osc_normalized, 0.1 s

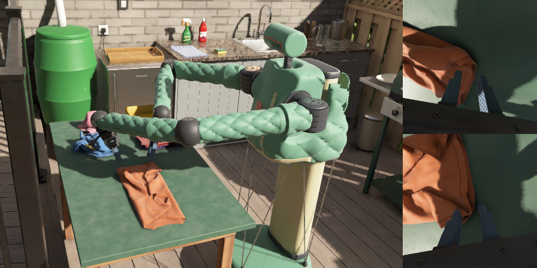R 656 -198 851, 35 27 -90, 0 -96 -29, 28. L 814 -198 854, -33 27 -90, 0 -96 -29, 28. Base. Camera 1233 1520 1856, -40 -81 -44, -91 41 7

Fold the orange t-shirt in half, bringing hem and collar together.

[-0.026, 0.040, 0.070, -0.081, 0.000, 0.002, 0.48, 0.031, 0.039, 0.085, -0.081, -0.001, -0.002, 0.50, 0.000, 0.000, 0.000]
